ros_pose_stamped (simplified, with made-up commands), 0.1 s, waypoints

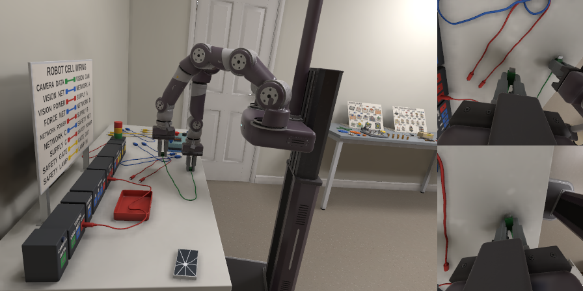R 361 -62 813, 1 0 -100, -95 -32 -1, 15. L 483 7 894, -1 0 -100, -95 -32 1, 15. Base. Camera 197 1166 1322, 3 -96 -29, -99 -7 12
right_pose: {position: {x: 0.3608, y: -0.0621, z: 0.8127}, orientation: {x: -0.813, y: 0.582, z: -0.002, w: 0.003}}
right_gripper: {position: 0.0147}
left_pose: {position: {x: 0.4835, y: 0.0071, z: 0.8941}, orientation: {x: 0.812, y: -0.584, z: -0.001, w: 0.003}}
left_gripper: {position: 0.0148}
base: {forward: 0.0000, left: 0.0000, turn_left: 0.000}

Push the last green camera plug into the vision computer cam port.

right_pose: {position: {x: 0.3608, y: -0.0621, z: 0.8187}, orientation: {x: -0.812, y: 0.584, z: -0.004, w: 0.005}}
right_gripper: {position: 0.0003}
left_pose: {position: {x: 0.4810, y: 0.0129, z: 0.8981}, orientation: {x: 0.812, y: -0.584, z: -0.003, w: -0.002}}
left_gripper: {position: 0.0005}
base: {forward: 0.0000, left: 0.0001, turn_left: 0.000}
